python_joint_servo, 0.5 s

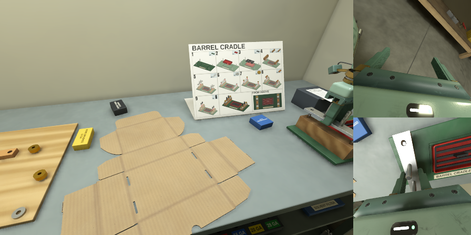R joints 133 74 -108 69 -130 125 -49, 500 -595 945, 0 0 -100, -2 -100 0, 31. L joints -1 26 -47 36 78 -78 46, -113 357 383, -86 -8 -51, -27 91 31, 110. Torso joints 184. Base. Head -14 34. Camera 225 -22 1233, 80 -20 -56, -25 -97 0
right.servo_j([2.320, 1.298, -1.887, 1.202, -2.268, 2.174, -0.855])
right.gripper.move(0.031)
left.servo_j([-0.026, 0.457, -0.817, 0.635, 1.363, -1.353, 0.797])
left.gripper.move(0.110)
torso.move(0.184)
base.move(0.000, 0.000, 0.000)
head.move(-0.248, 0.599)

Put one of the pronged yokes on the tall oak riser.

right.servo_j([2.281, 1.307, -1.875, 1.212, -2.242, 2.128, -0.824])
right.gripper.move(0.000)
